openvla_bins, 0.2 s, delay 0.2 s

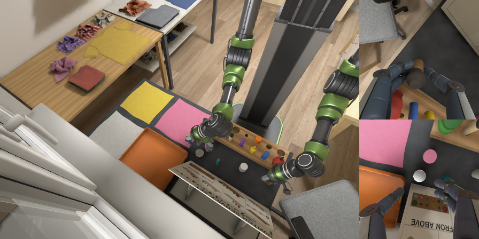R 95 125 931, 6 52 85, 97 18 -18, 62, tips 0 -40 145, 12 39 147, -12 39 146. L 427 286 915, 7 51 86, -100 7 4, 17, tips 0 16 145, 12 -18 147, -12 -18 147. Base. Camera 1000, -7 -52 -85

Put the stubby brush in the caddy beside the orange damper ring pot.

128 128 128 128 128 128 125 128 128 128 128 128 128 128 128 128 127 119 113 128 128 128 5 128 128 128 128 128 128 128 128 128 128 128 128
